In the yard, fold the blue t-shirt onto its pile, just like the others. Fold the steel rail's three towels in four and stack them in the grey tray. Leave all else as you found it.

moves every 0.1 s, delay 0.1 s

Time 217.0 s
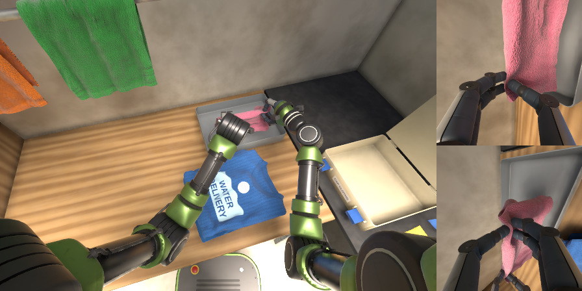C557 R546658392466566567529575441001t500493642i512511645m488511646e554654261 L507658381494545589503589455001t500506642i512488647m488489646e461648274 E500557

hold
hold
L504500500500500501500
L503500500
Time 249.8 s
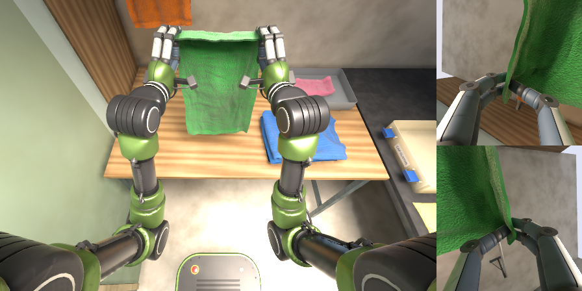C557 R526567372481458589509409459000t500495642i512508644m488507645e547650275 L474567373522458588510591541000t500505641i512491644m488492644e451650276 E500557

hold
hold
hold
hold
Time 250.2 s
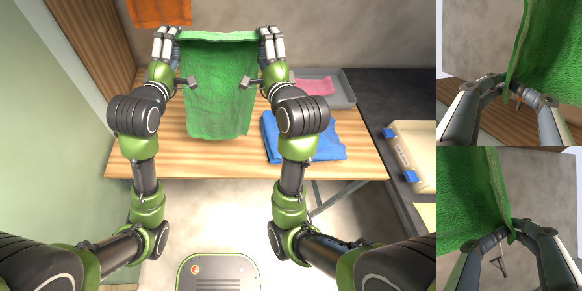C557 R526567372481458589509409459000t500495642i512508644m488507645e547650275 L474567373522458588510591541000t500505641i512491644m488492644e451650276 E500557

hold
hold
hold
hold
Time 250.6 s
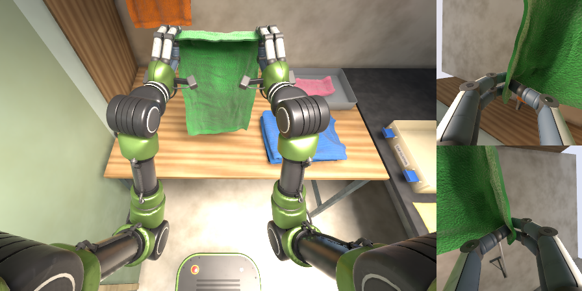C557 R526567372481458589509409459000t500495642i512508644m488507645e547650275 L474567373522458588510591541000t500505641i512491644m488492644e451650276 E500557

hold
hold
hold
hold
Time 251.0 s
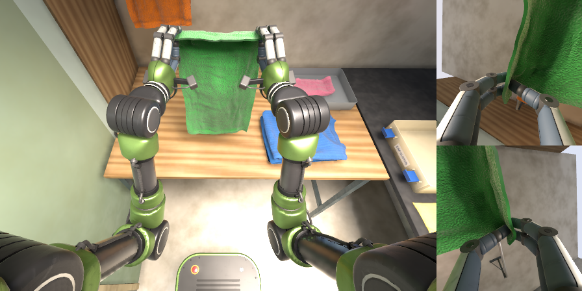C557 R526567372481458589509409459000t500495642i512508644m488507645e547650275 L474567373522458588510591541000t500505641i512491644m488492644e451650276 E500557

hold
hold
hold
hold
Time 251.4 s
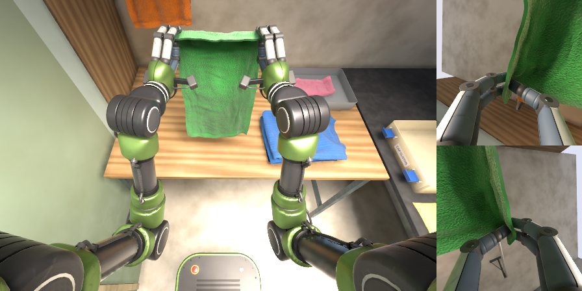C557 R526567372481458589509409459000t500495642i512508644m488507645e547650275 L474567373522458588510591541000t500505641i512491644m488492644e451650276 E500557

hold
hold
hold
hold
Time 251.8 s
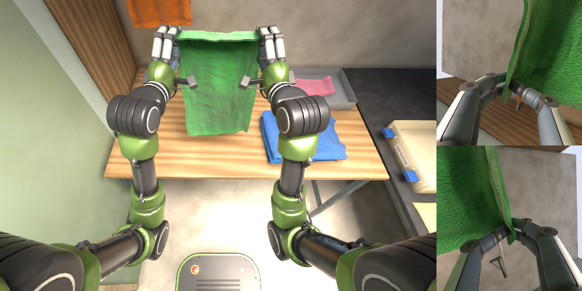C557 R526567372481458589509409459000t500495642i512508644m488507645e547650275 L474567373522458588510591541000t500505641i512491644m488492644e451650276 E500557

hold
hold
hold
hold
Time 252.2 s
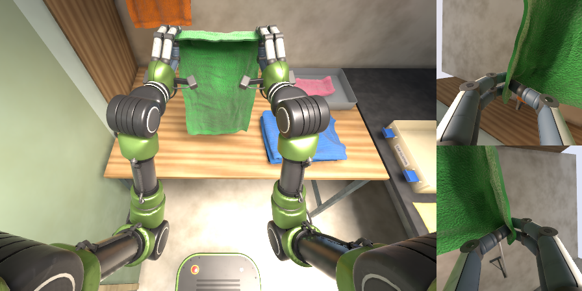C557 R526567372481458589509409459000t500495642i512508644m488507645e547650275 L474567373522458588510591541000t500505641i512491644m488492644e451650276 E500557

hold
hold
hold
hold
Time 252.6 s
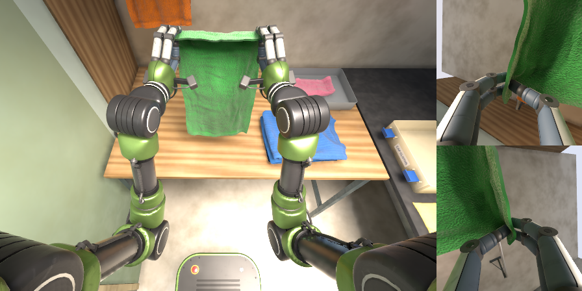C557 R526567372481458589509409459000t500495642i512508644m488507645e547650275 L474567373522458588510591541000t500505641i512491644m488492644e451650276 E500557

hold
hold
hold
hold
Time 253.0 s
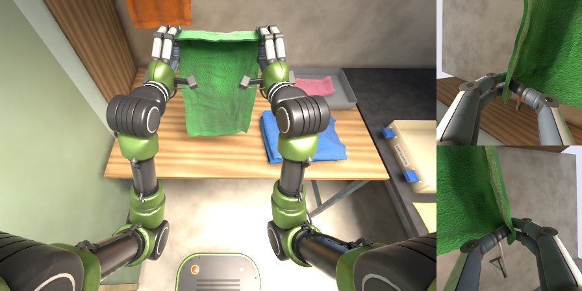C557 R526567372481458589509409459000t500495642i512508644m488507645e547650275 L474567373522458588510591541000t500505641i512491644m488492644e451650276 E500557

hold
hold
hold
hold
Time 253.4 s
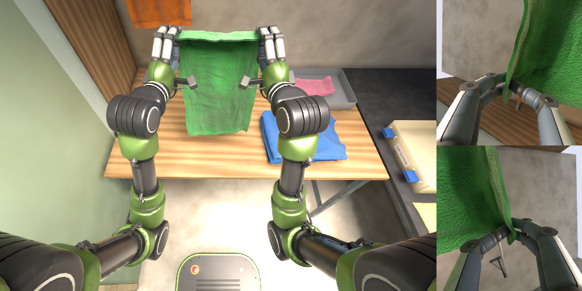C557 R526567372481458589509409459000t500495642i512508644m488507645e547650275 L474567373522458588510591541000t500505641i512491644m488492644e451650276 E500557

hold
hold
hold
hold
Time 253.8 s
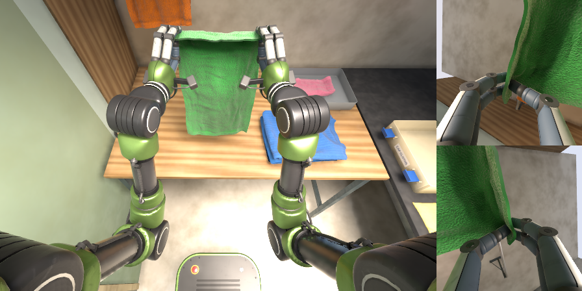C557 R526567372481458589509409459000t500495642i512508644m488507645e547650275 L474567373522458588510591541000t500505641i512491644m488492644e451650276 E500557

hold
R500504499498500500500 L500504499498500500500
R500510499497500499500 L500510499497500501500
R500519499494500498500 L500519500494500501500
R500526499492500498500 L500526500492500502500
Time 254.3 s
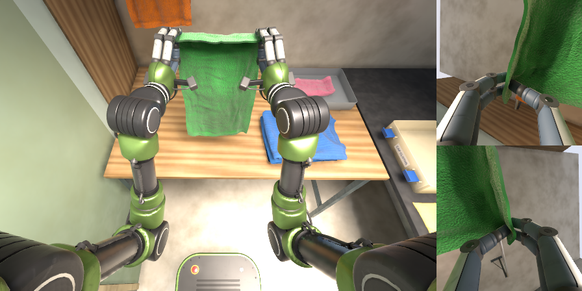C557 R526569372481460590508408461000t500495642i512508644m488507645e548650274 L474569373522460589509592539000t500505641i512491644m488492644e451650275 E500557

R500530499490500498500 L500530500490500502500
R500531499489500498500 L500531499490499502500
R500532498489500498500 L500532498490499502500
R500532497490500497500 L500532497489500503500
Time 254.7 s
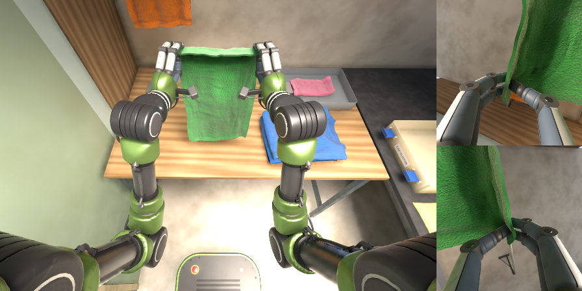C557 R526579373480470593506404471000t500495642i512508644m488507645e548651271 L474579373522470593507595529000t500505641i512491644m488492644e450651272 E500557

R500532496490500497500 L500532496489500503500
R500532495490500497500 L500532496490500503500
R500532496490500498500 L500532497491500502500
R500532499491500498500 L500532499491500502500
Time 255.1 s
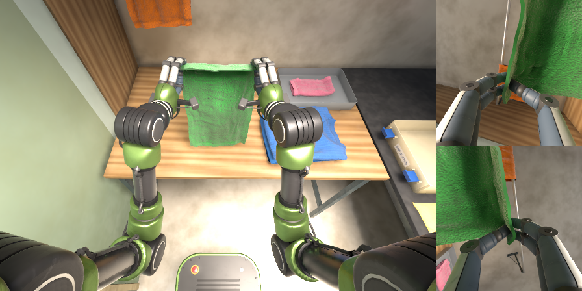C557 R526590372479482596503402482000t500495642i512508644m488507645e549653266 L474590373523481596504598518000t500505641i512491644m488492644e449653268 E500557

R500530505493500499500 L500530505492500501500
R501528512494500499500 L500528511494499501500
R501527517495501499500 L500527517495499501500
R500526520495501499500 L500526519496499501500
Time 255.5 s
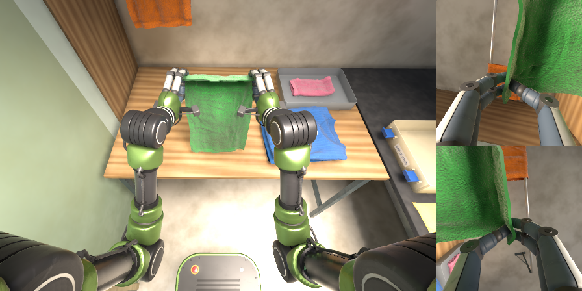C557 R526600374479490597502401490000t500495642i512508644m488507645e550653263 L474600375523490597503599510000t500505641i512492644m488492644e448653265 E500557

R500525520495501499500 L500525521495499501500
R500524521495501499500 L500524521495499501500
R500523521495501499500 L501523522495499501500
R500522522495501499500 L501522522495499501500
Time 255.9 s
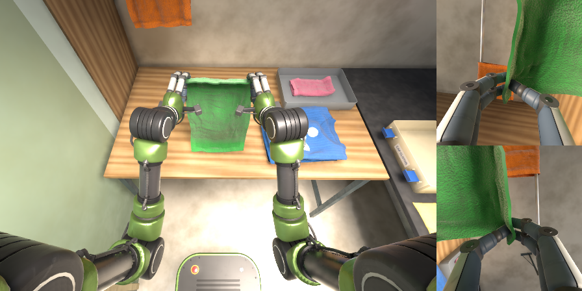C557 R527609381480495598501400495000t500495642i512508644m488507645e550653264 L474609382522495597501600505000t500505641i512492644m488492644e448653265 E500557

R500522523496501499500 L501522523495499501500
R500522523496501499500 L500522523495499501500
R500522523495501499500 L500522523495499501500
R501522523495501499500 L500522523495500501500
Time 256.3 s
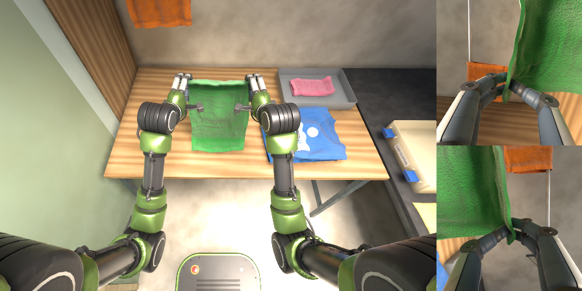C557 R527616389481500598500400500000t500495642i512508644m488507645e550652267 L475616390521501598500600499000t500505641i512492644m488492644e449652269 E500557

R501522523495501499500 L500522523495500501500
R500522523495501499500 L500522523495499501500
R500521523495501499500 L500521523495499501500
R500521523494501499500 L500522523495499501500
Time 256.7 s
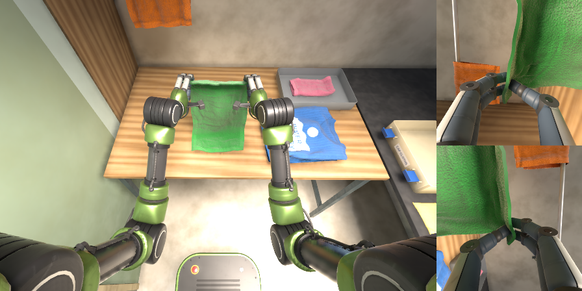C557 R527624397482506598499400506000t500495642i512508644m488507645e549651272 L475624398520506598499600494000t500505641i512492644m488492644e449651273 E500557

R500521523495501499500 L500521524495499501500
R500522523495501499500 L501522523495499501500
R500522524495501499500 L501521524495499501500
R500522524495501499500 L501522523495499501500
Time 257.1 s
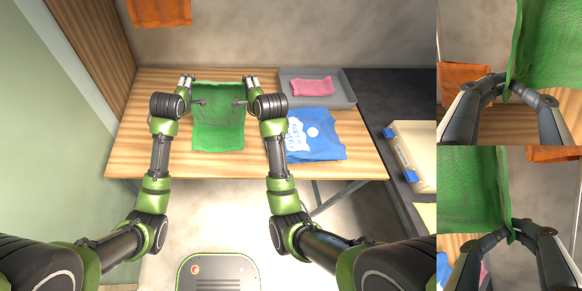C557 R527631405484512598498401512000t500495642i512508644m488507645e548649277 L475631406519512597498599488000t500505641i512492644m488492644e450649278 E500557

R500521524495500499500 L500521523495500501500
R500521523494500499500 L500522523494500501500
R501521523494500499500 L500521524494500501500
R501521523494501499500 L500521524494499501500
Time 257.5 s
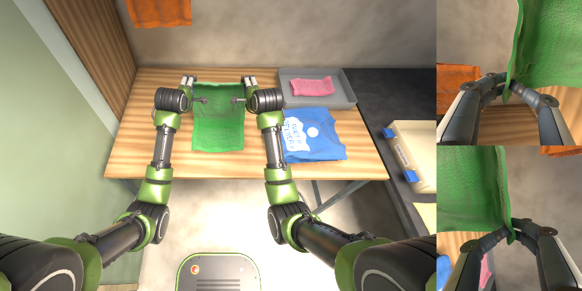C557 R527638413484518597497402518000t500494642i512508644m488507645e548647283 L475639413518518597497598482000t500505641i512492644m488492644e451647284 E500557

R501521524495501499500 L500521524495499501500
R500521524495501499500 L500521523495499501500
R500522523494501499500 L500522523494499501500
R500521523494501499500 L500521523494499501500
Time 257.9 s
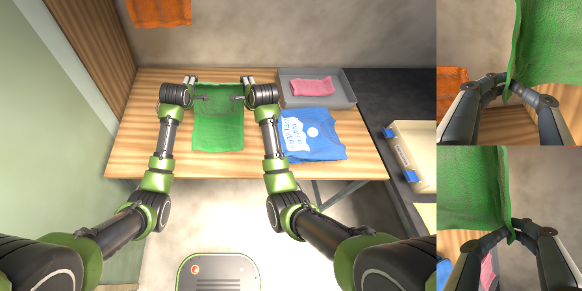C557 R527646421485524596496403524000t500494642i512508644m488507645e547644289 L475646422517524596496597476000t500505641i512492644m488492644e452643291 E500557

R500521523493501499500 L500521523493499501500
R500521523492501499500 L500521523492500502500t500486493
R500521524492500499500 L500520524492500502500
R500520522491500498500 L500520523491500502500
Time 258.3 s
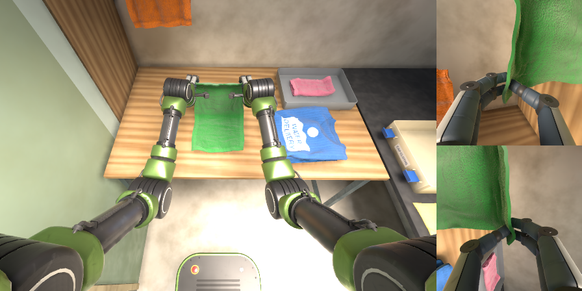C557 R527653429487532594496405531000t500494642i512508644m488507645e546639297 L475653429516532593495595469000t500505641i512492644m488492644e453639298 E500557

R500520513490500498500 L500520513490499502500i500513495m500511495
R500519500489500498500 L500519500488500502500
R500517486489500499500 L500517486489500501500
R500515476490500499500 L500515476491501501500m500512495
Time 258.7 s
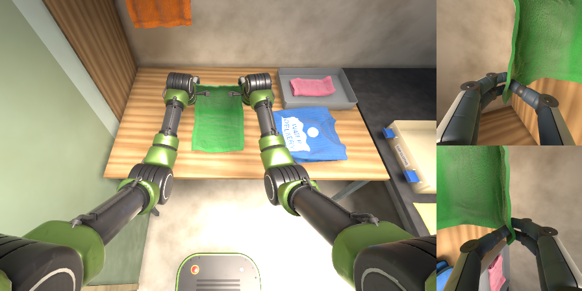C557 R528660432487542590494409542000t500494642i512507644m488507645e546633304 L475660433515542589493591458000t500505642i512492645m488492644e454633305 E500557

R500515471492499499500 L500515471493501501500i500513494
R500516470494499499500 L500516470494501501500
R500516470495499499500 L500516471495500501500
R500517471496499499500 L500517471495500501500
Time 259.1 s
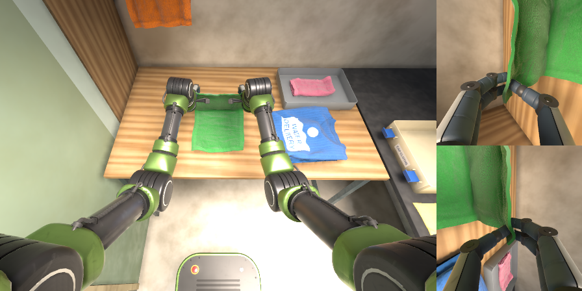C557 R527666424487550586493413549000t500494642i512507644m488507645e546636301 L475666425515550585491587451000t500505642i512492645m488493644e454636302 E500557

R500517471496499499500 L500517471495500501500t500485492
R500517471496499499500 L500517471496501501500
R500518471495500499500 L499518471496501501500
R500519472495500499500 L499519472495501501500
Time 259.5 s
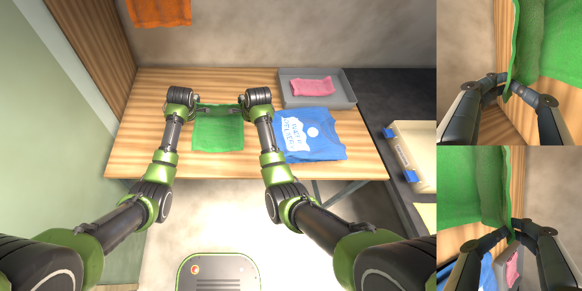C557 R527672415487554583491416553000t500494642i512507644m488507645e546641294 L475672416515554583490584447000t500505642i512492645m488493644e453640296 E500557

R500520473495500499500 L500520473495501501500
R500520473495499499500 L500521473495501501500
R500521474494499499500 L500521474494501501500
R500521474494499499500 L500521474494501501500
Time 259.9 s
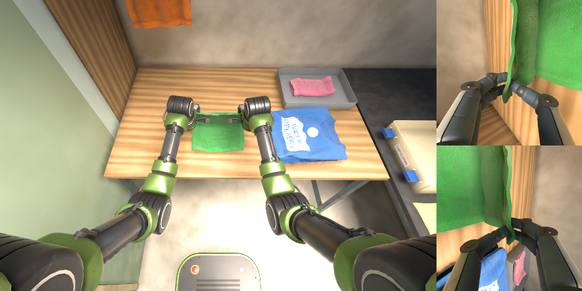C557 R527678406487559580490419558000t500494642i512507644m488507645e547644288 L475679407515559579489581442000t500505642i512492645m488493644e452644290 E500557

R500522475494499499500 L500522475494501501500
R499522475494499499500 L500522475494501501500
R499522475494499499500 L500523475494500501500
R499522475494499499500 L500522475494500501500
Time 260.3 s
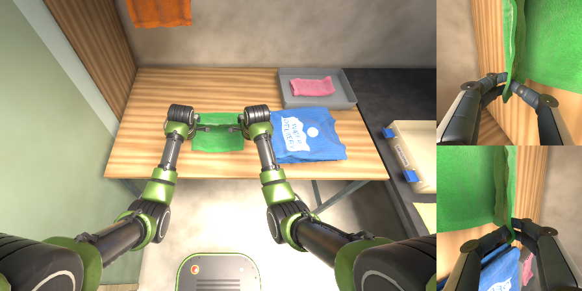C557 R527686398487564575489423563000t500494642i512507644m488507645e547647283 L475686399515564575487577437000t500505642i512492645m488493644e452646285 E500557

R500523475494499499500 L500523475494501501500
R500523476495499499500 L499522476495501501500
R500519479495499499500 L500519480495501501500
R500515483 L500515484
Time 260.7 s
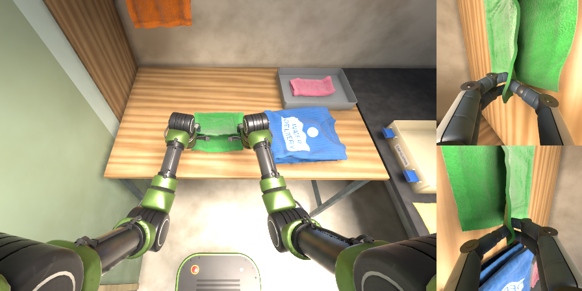C557 R527693391487569571487428568000t500494642i512507644m488507645e548649279 L475693392515569571486573433000t500505642i512492645m488493644e451648280 E500557

R500509490497500500500 L500509490
L500505494498500500500
R500501497499500500500 L500501497499500500500
hold
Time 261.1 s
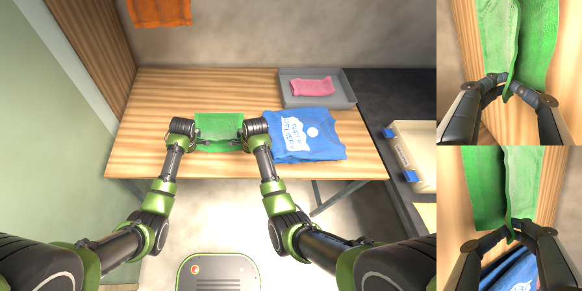C557 R527697388487571569487430570000t500494642i512507644m488507645e548649277 L475697389515571569485571431000t500505642i512492645m488493644e451649278 E500557

R501499499
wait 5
R500502497499500500500 L499502496499500500500
R499505494498500499500 L499505493497501501500
R498508492496499499500 L498508490496501501500
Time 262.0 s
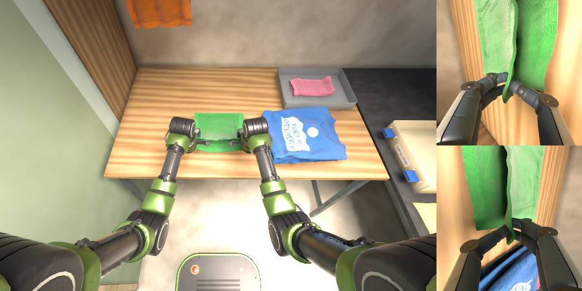C557 R527697387487571569487430570000t500494642i512507644m488507645e548649276 L475697388515571569485570430000t500505642i512492645m488493644e451649278 E500557

R497509490495499499500 L498509490495500501500
R497509490495499499500 L497510489495500501500
R498509490495499499500 L498510489495500501500
R498509491496499499500 L498509490496500501500
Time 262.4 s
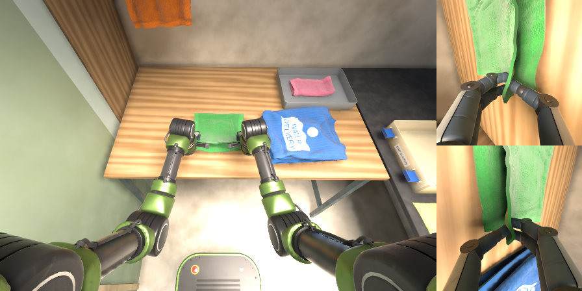C557 R526700385487575565485434573000t500494642i512507644m488507645e548649276 L474700385514575565484567427000t500505642i512492645m488493644e451649277 E500557

R498507493497500499500t500515492i500488495 L498507492497500501500
R499504495498500500500t500508496i500494498m500493497 L499504494t500492496i500507497m500506497
R499502496t500494501i500505501m500505500 Lt500506501i500496500m500495501
Rt500485503i500513502m500513502 Lt500515504i500488502m500487503
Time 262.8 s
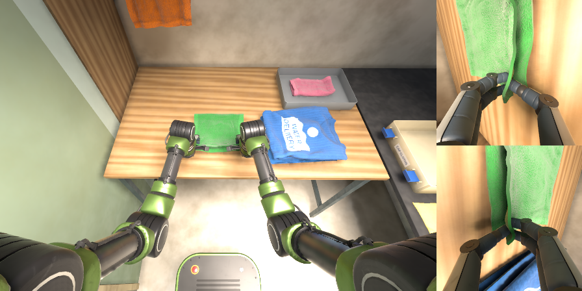C557 R526703383488577562484437576000t500494642i512507644m488507645e547649276 L473703383514577562483563425000t500506642i512492645m488493644e450650277 E500557

Rt500483503i500514502m500514502 Lt500517504i500487502m500486503
R500499499 Lm500490502
Rt500495501i500504501 L500499499t500505500i500496500m500496500
Ri500501500 Lt500501500i500499500
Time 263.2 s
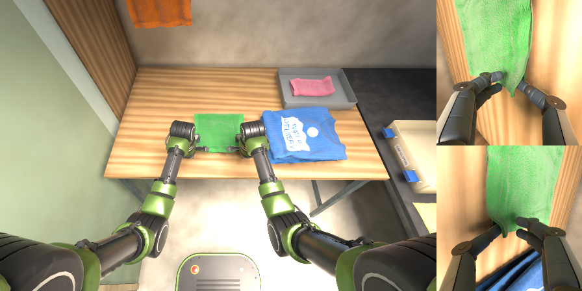C557 R525703382487578562485437576024t500479645i512520646m488520647e547649276 L473703382514577562483563424024t500521646i512480646m488480647e450650277 E500557

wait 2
R500499498 L500499498
hold
L500499498
R500499498 L500499498
R500498498 L500499498
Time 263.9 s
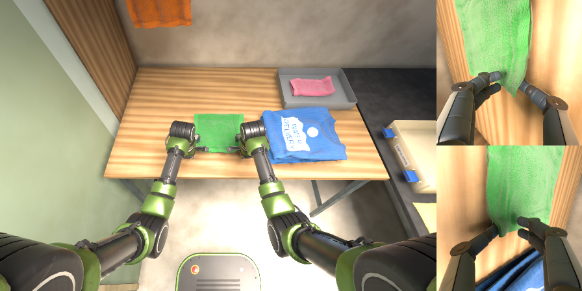C557 R526703382487578562485437576026t500477646i512521646m488521647e548649276 L473703382514577562483563424026t500522645i512479646m488479646e450650276 E500557

L500499497
R500498497 L500499497
R500498494501500500500 L500498494
R500497490502499500500 L500497490502500500500
R500495486 L500494486
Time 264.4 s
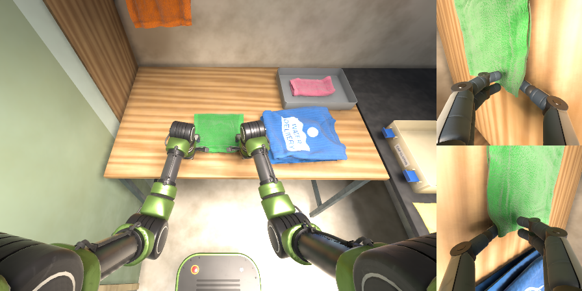C557 R526702381487578562485437576026t500477646i512521646m488521647e548650275 L473703381514577562483563424026t500522645i512479646m488479646e450650276 E500557

R500491483t500496500i500504500m500504500 L500491483t500504500i500496500m500496500
R500486483t500492500i500509500m500509500 L500485484501501499500t500509500i500491500m500491500
R500481485t500492500 L500481485
R500476489500499500500 L500476489500501500500
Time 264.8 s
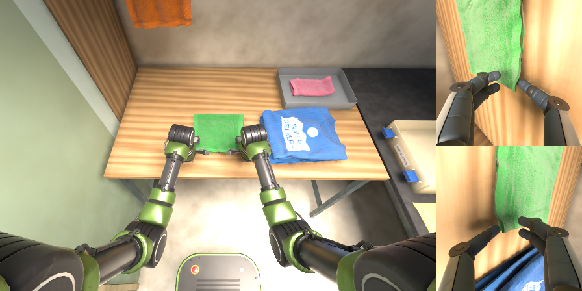C557 R525700377487577563484436575033t500474646i512524647m488525647e548651270 L473700377514576563483565425033t500526646i512476646m488476647e449652271 E500557

R500474493 L500474492
R500479496 L500480496
L500488498
hold
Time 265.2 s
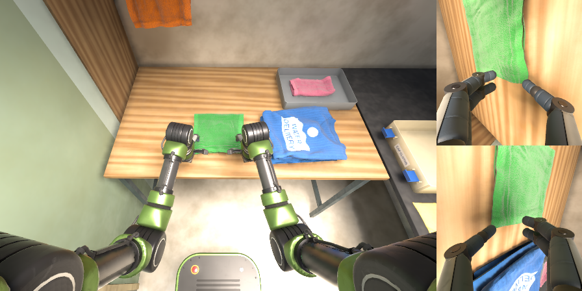C557 R525693374486577563483436575044t500469646i512530647m488530647e549652269 L473693374514576563483565426044t500531646i512470646m488470647e449652269 E500557

hold
hold
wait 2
R500502500500504501500 L502499497500497498500
R499504501500508503500 L504498495501492497500
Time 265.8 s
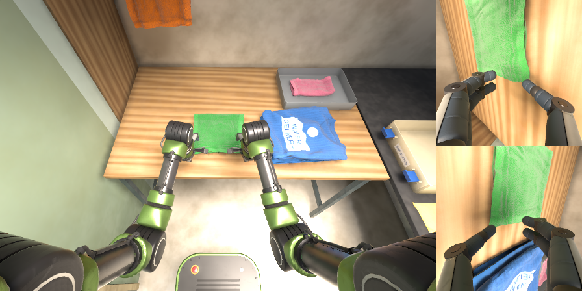C557 R525692374486577563483436575044t500469646i512530647m488530647e549652269 L473692374514576563483564426044t500531646i512470646m488470647e449652269 E500557

R498507502500514505500 L507498492501487494500
R498509502500518507500 L508497489501482493500
R498510503500521509500 L509498488501479491500
R498510503499523509500 L509499487500478491500
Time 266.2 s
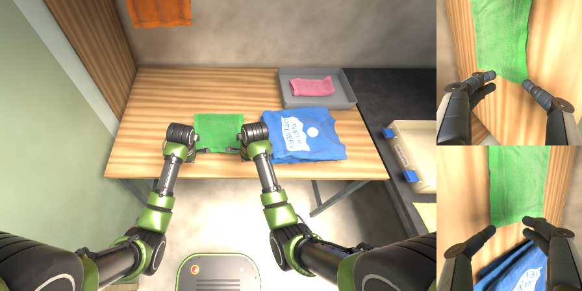C557 R525694375491576564496435576044t500469646i512530647m488530647e549652269 L475691373511575565495566425044t500531646i512470646m488470647e449653267 E500557

R498508502499523510500 L509500486499478490500
R498505502498523509500 L508501485498478490500
R498502501497523509500 L508501484498478490500
R498499500496523510500 L508502483497478490500
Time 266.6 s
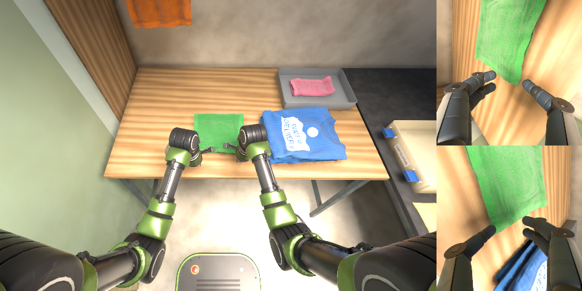C557 R525697376499576565522437575044t500469646i512530647m488530647e548652269 L477691368502575566520564426044t500531646i512470646m488470647e449653263 E500557

R497495498496523510500 L507502481496478490500
R497492497495522510500 L506502480495479490500
R496490496495522509500 L506502478495479490500
R495488495494522509500 L506502478494479490500
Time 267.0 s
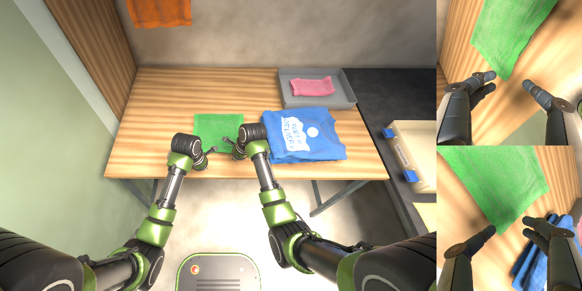C557 R524696376507580560547444568044t500469646i512530647m488530647e548651271 L480692363494578562545558432044t500531646i512470646m488470647e448654259 E500557

R495487494493522509500 L506502476493479490500
R494486493493522510500 L507503475493479490500
R493486492492521510500 L508502474492480490500
R492487491491521510500 L509502473491480490500
